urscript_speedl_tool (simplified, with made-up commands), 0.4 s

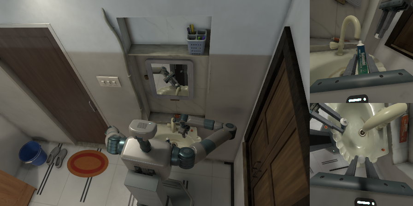R 8 1813 948, 0 100 0, 53 0 85, 29. L -146 1898 923, 81 19 55, 57 -44 -69, 33. Base. Camera 2827, -11 80 58, 99 14 0

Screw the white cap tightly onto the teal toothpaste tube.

right: speedl(in_tool([0.037, -0.081, -0.018, 0.00, 0.00, -0.22]), a=5)
right: rq_move(204)
left: speedl(in_tool([-0.019, 0.083, 0.071, -0.53, 0.08, 0.46]), a=5)
left: rq_move(195)
set_base([0.000, 0.000, 0.000])
